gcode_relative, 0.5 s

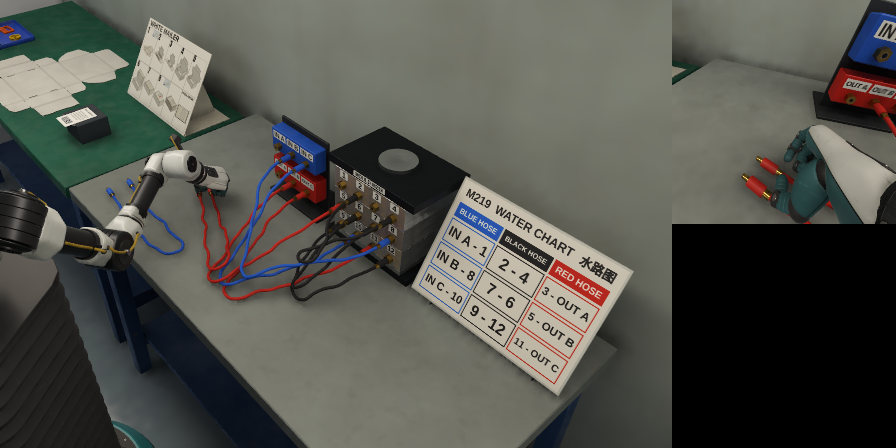R 665 -282 875, 28 30 -91, 65 -76 -6, 9, tips 17 30 106, 18 65 108, 6 43 74, -10 40 66, -21 39 60. Base. Camera -763 -945 2010, 76 15 -64, 20 -98 1

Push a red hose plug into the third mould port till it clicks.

G91 G1 X3.2 Y1.7 Z-25.7 A1.0 B0.9 C-0.3 S9.3
